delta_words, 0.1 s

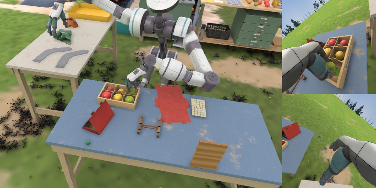R -521 655 1396, 0 100 0, -38 0 -92, 119, tips 21 -14 152, 30 130 154, 6 130 155. L -2 990 1206, -3 100 -2, 84 4 54, 20, tips 21 -29 153, 23 -84 155, 8 -55 79. Base. Camera 1074, 4 65 75, 100 -6 0

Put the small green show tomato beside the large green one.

R right 0 L down 23 tipaway 0 close 15t501491498i501509498m500500500 B500500500
